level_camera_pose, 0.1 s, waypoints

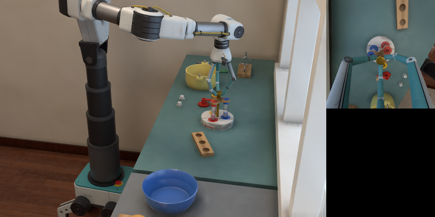R 227 781 1619, 0 100 1, -89 0 45, 22, tips 0 -17 199, 15 8 198, -15 9 199. Base. Camera 927, 0 47 88, 100 1 0
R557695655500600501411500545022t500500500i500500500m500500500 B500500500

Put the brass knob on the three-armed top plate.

R557696655500600500488500599007t500509497i488492495m514491495
